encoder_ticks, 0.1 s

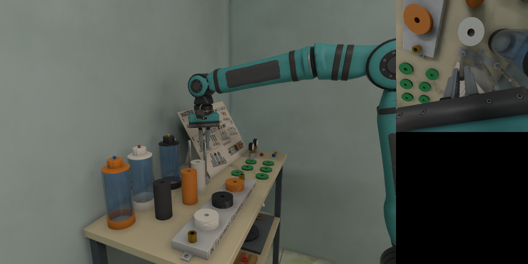R joints -10 6 94 0 81 55, 706 112 153, -1 0 -100, 71 71 -1, 11. Camera 119 827 421, 64 -74 -23, -76 -65 -3
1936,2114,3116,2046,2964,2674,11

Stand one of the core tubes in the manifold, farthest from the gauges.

1936,2114,3110,2045,2971,2674,0
